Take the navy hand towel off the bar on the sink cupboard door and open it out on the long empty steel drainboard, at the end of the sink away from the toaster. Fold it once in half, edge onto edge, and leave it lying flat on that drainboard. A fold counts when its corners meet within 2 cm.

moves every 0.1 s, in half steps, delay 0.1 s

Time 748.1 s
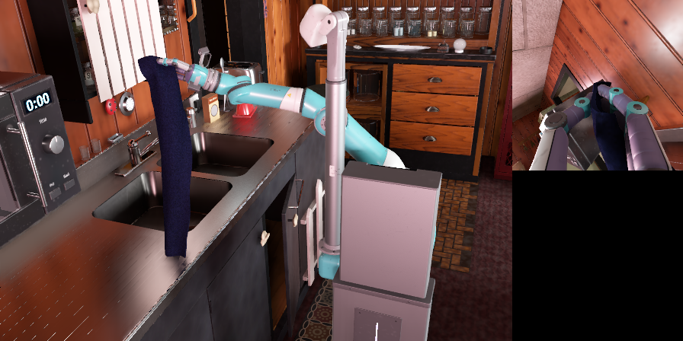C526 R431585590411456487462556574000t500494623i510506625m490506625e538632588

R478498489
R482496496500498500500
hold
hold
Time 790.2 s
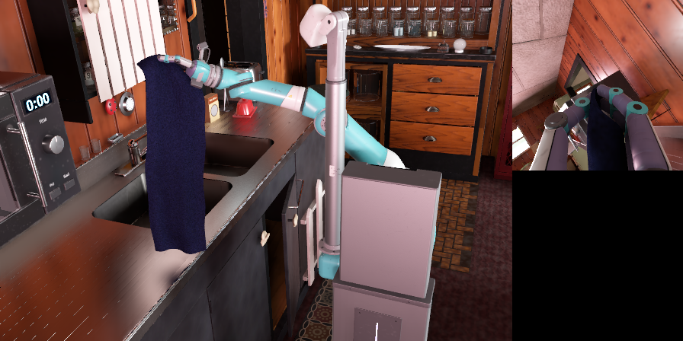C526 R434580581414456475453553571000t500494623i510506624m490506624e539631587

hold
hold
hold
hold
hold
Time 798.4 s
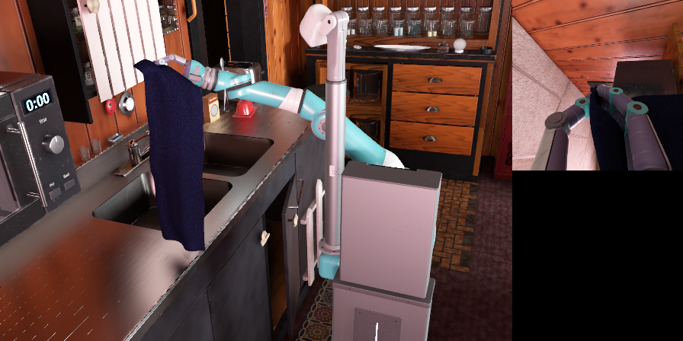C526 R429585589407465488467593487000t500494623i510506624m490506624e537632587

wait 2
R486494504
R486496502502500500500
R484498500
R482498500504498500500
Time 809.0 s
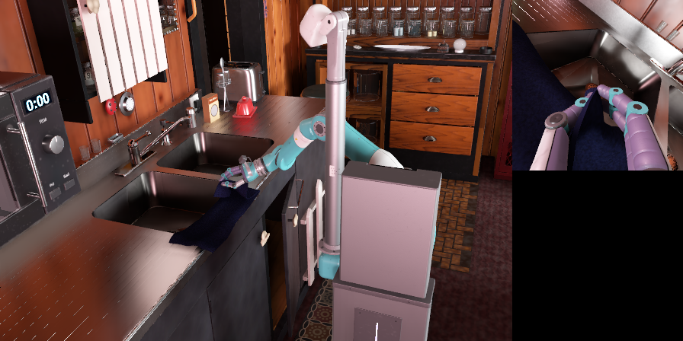C526 R457714654406534494477452584000t500494622i510506624m490505624e542653625

R481544471510488500500
R481544473508490500500
R484540482506492500500
R488534490504494500500
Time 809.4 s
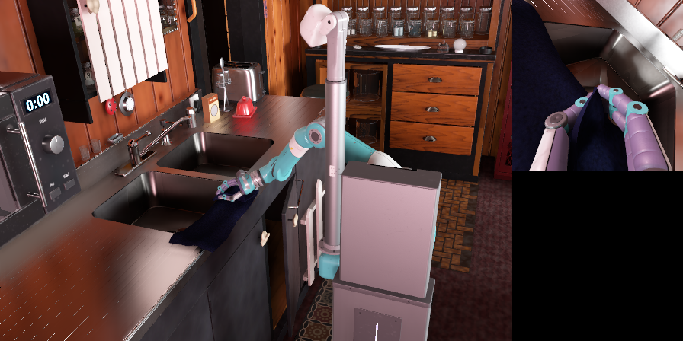C526 R454722648407534489471446579000t500495622i510506624m490505624e538658625

R492530496
R494528500500498500500
R494524500
R494520502500498498500
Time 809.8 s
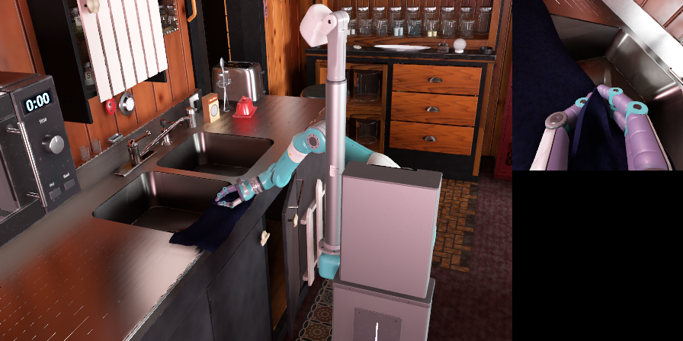C526 R454726647407534488470445578000t500495622i510505624m490507624e537661625

R494520502
R494518502498498498500
hold
hold
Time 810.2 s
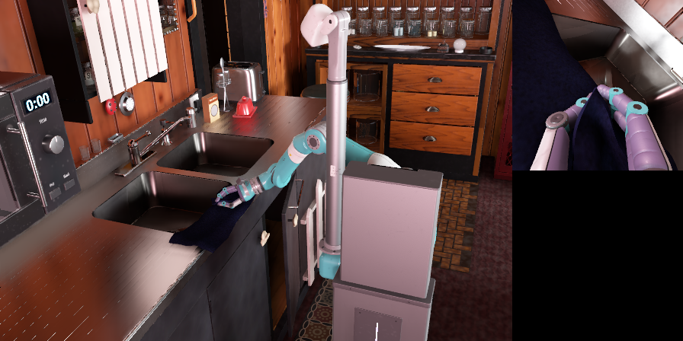C526 R454726647407534487469446578000t500496622i510506624m490507624e537662626

hold
R490518496
R488516488
R483516476500500498500
R477514467500502498500
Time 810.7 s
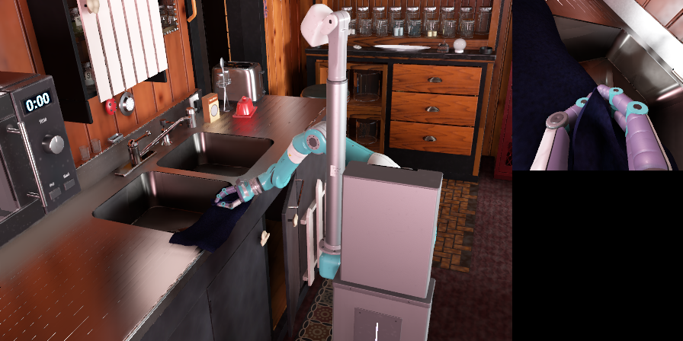C526 R453726645407534487469446578000t500496622i510506624m490508624e536661624

R473514457
R469514449500504500500
R467514445
R465514443500504500500
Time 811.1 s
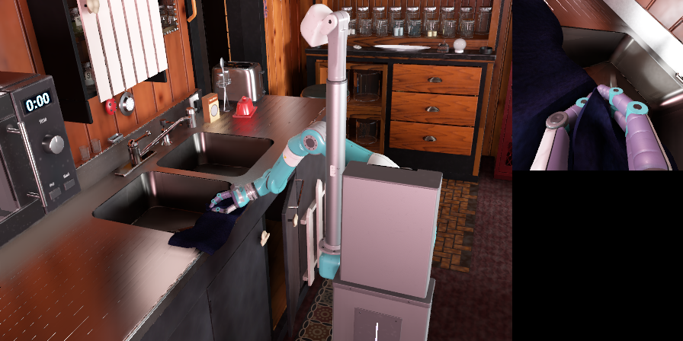C526 R448726635407534490471446579000t500496622i510506624m490508624e532659618

R465514443
R465514445498504498500
R465514445
R467514445500502500500
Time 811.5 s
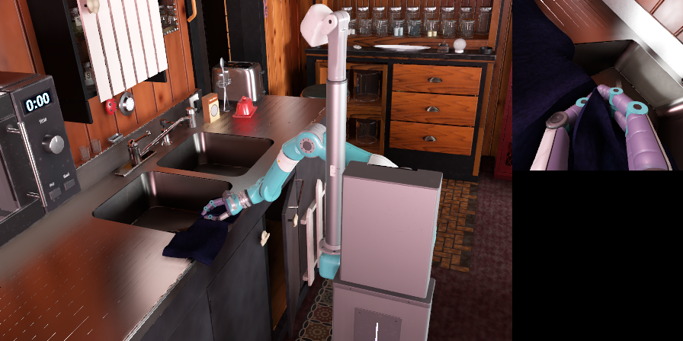C526 R442726623406534492473446580000t500496622i510506624m490508624e528658610

R471514453500502500500
R479514467
R484514484500502498500
R490514494
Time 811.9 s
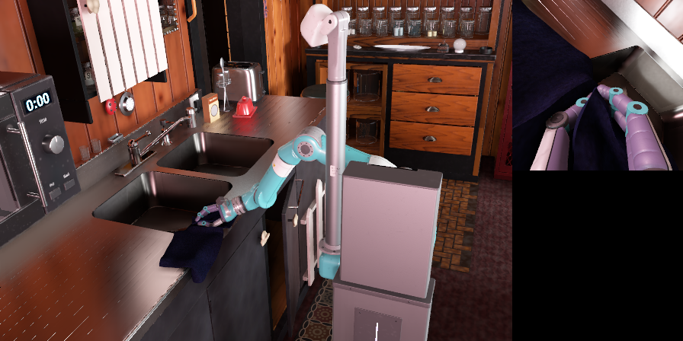C526 R439726616406534493475446580000t500496622i510506624m490508624e526657605

hold
hold
hold
hold
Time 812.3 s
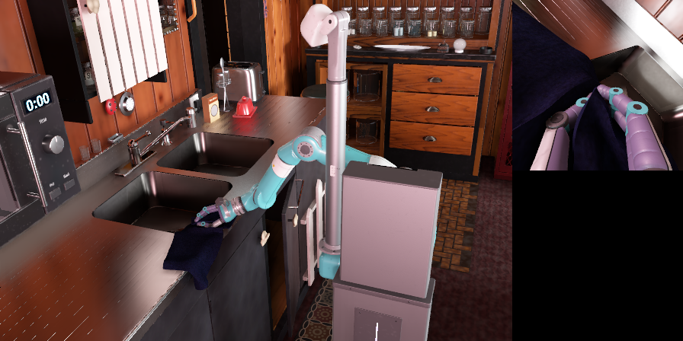C526 R439726616406534494475446580000t500496622i510505624m490508624e526657605

hold
hold
hold
hold
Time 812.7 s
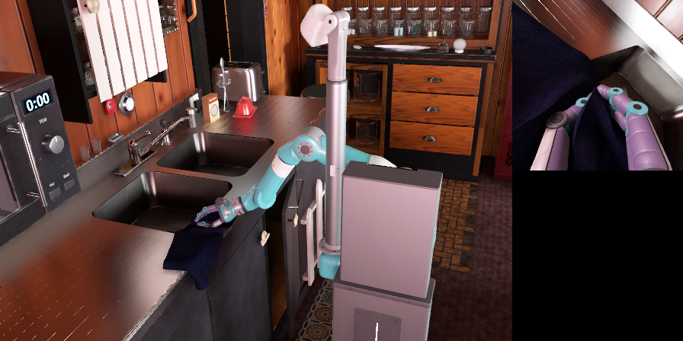C526 R439726616406534494475446580000t500496622i510505624m490508624e526657605

hold
hold
hold
hold
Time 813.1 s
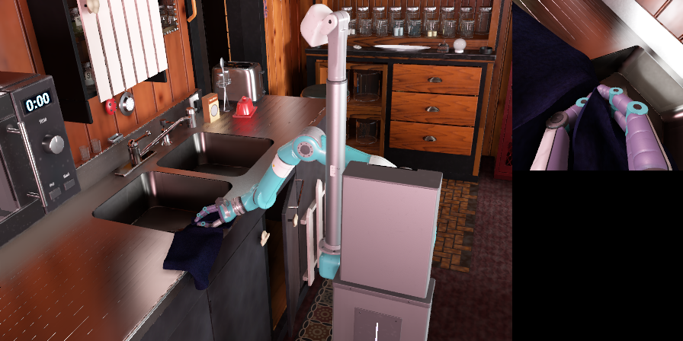C526 R439726616406534494475446580000t500496622i510505624m490508624e526657605

hold
hold
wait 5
R494508504498500500500
R496498508494502502500
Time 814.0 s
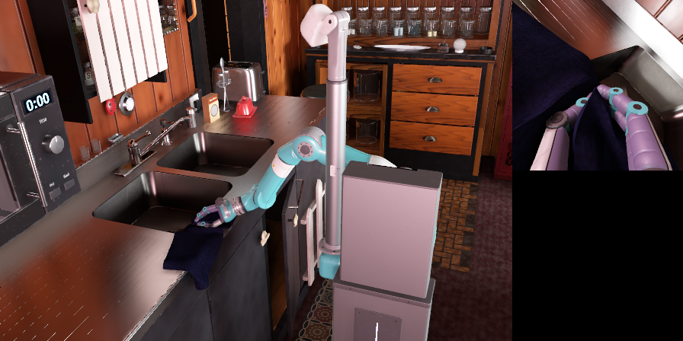C526 R439726616406534493475446580000t500496622i510506624m490507624e526657605

R498484514492504506500
R497468522490506510500
R501454528486508514500
R503446532484508516500
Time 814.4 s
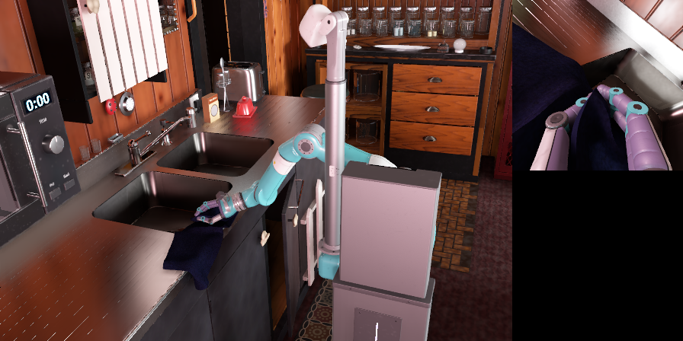C526 R439719619404528495481451585000t500495622i510506624m490507624e528654606

R503442538482510518500
R503440542479510521500
R505438544477510525500
R505438546477510527500
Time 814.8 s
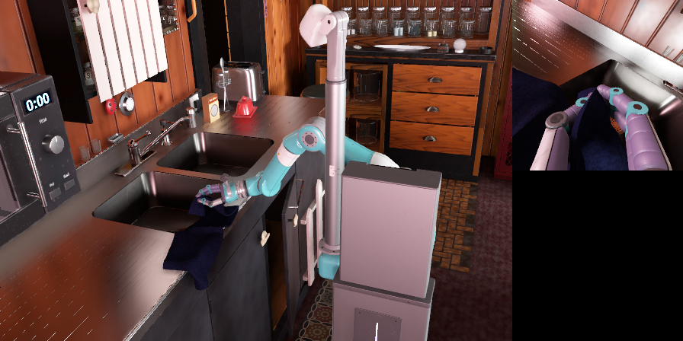C526 R441706628401513499494462592000t500495622i510506624m490507624e531650609

R505436544477508527500
R501434538477506527500
R497428528477504529500
R492424518477500529500
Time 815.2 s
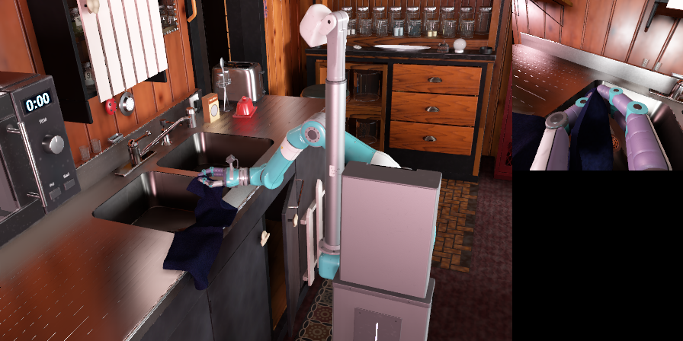C526 R442690635400493503505478597000t500495622i510506624m490507624e534648612

R486422504477496527500
R482418494477492527500
R480414485477490527500
R478414483477488527500
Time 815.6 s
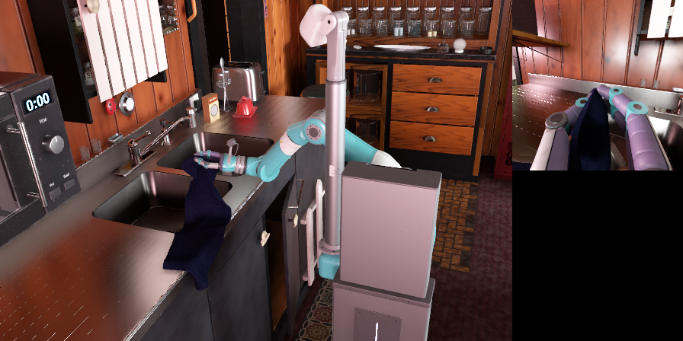C526 R440672634404473501503496600000t500495622i510506624m490507624e535646610

R478418481477488525500
R479420479475488521500
R479422479472486513500
R479426475470482509500
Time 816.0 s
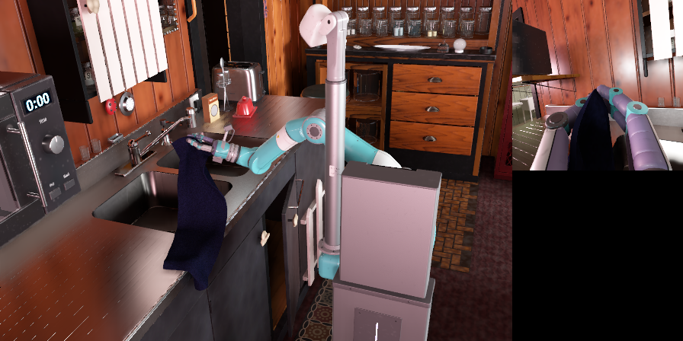C526 R437654629409460499493514599000t500495622i510506624m490507624e534643606

R481428473468482505500
R481432473468482503500
R481432473468480501500
R481430473468480501500
